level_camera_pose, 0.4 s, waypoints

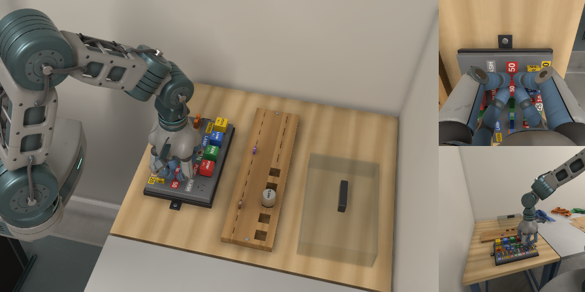R -87 981 787, 0 100 0, -52 0 86, 10, tips 0 -14 156, 15 0 156, 0 15 156, -14 0 155. Base. Camera 1833, 1 75 66, 100 -1 0
R478745447500600500448500586010t500500500i500500500m500500500r500500500 B500500500

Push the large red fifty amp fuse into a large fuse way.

R478745447500600500449500586029t500487501i512500501m500512501r487500501
